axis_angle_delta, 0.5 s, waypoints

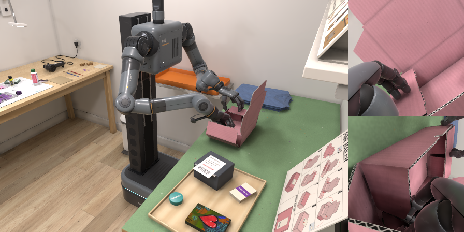R 572 -159 48, 73 -16 -67, 4 98 -20, 0, tips 17 37 123, 24 53 124, 6 51 124, -14 43 56. L 500 57 74, 32 1 -95, -95 -1 -33, 62, tips 17 -7 124, 27 -85 125, 6 -85 123, -13 -40 67. Base. Camera 904 -1203 741, -47 74 -49, 85 53 1

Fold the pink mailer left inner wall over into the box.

right position: 0.1 0.0 -0.5; rotation: -0.30 0.95 -0.04 0.8; thumb: 0.0 0.2 0.0; index: 0.0 -0.1 0.0; middle: 0.0 -0.1 0.0; ring: 0.0 0.0 0.0
left position: 0.0 0.4 -0.8; rotation: 0.02 0.99 -0.16 7.2; gripper: 5.7; thumb: 0.0 -0.4 0.1; index: 0.0 0.0 0.0; middle: 0.0 0.0 0.2; ring: 0.0 0.0 0.0
base: 0.0 0.0 0.0
